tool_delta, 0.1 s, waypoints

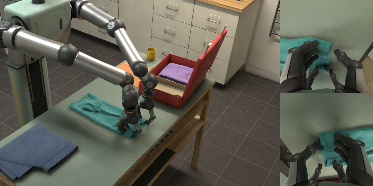R 4 1165 1314, 3 99 12, -82 -5 57, 43, tips 0 -31 146, 23 30 147, 0 29 147, -23 30 147. L 69 1163 1404, -10 99 -7, 82 4 -57, 43, tips 0 31 145, 23 -30 147, 0 -30 146, -23 -30 147. Base. Camera 1190, 3 58 82, 100 -5 0

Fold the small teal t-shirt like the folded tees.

R501500506499502500501t500500500i500500500m500500500r500500500 L500499508501501500501t500499500i500500500m500500500r500500500
